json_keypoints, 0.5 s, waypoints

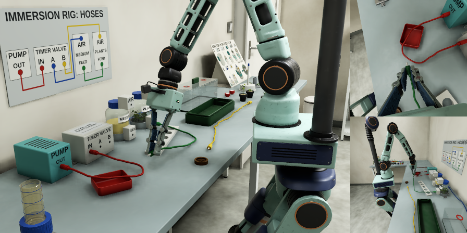R 395 125 82, 15 37 -92, 93 -37 1, 13. Base. Camera 111 1126 495, 20 -94 -29, -98 -21 -1
{"arm": {"points": [377.4, 81.4, 192.6, 380.1, 131.3, 82.3, 410.9, 119.1, 82.5]}, "base": [0.0, 0.0, 0.000]}

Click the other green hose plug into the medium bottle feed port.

{"arm": {"points": [418.4, 11.8, 217.7, 451.4, 46.4, 107.2, 463.2, 30.1, 107.4]}}
